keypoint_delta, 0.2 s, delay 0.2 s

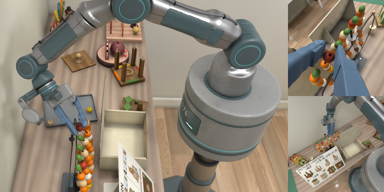R -124 915 751, 60 64 -48, -80 44 -41, 23. Base. Camera 1218, 7 70 71, 99 -10 0

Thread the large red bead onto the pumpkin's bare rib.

R501503502482511491519490510 B500500500
